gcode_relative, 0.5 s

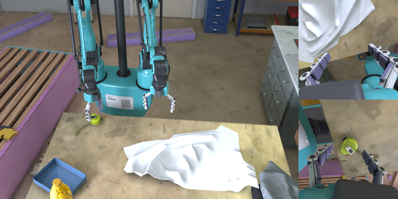R 328 -77 59, 1 0 -100, 95 -31 1, 95. L 383 291 193, 0 0 -100, 0 -100 0, 116. Camera 1603 472 1291, -75 -14 -64, -18 98 0

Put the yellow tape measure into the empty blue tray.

T1 G91 G1 X-0.4 Y0.5 Z-25.9 A0.0 B-0.1 C0.4 S94.5
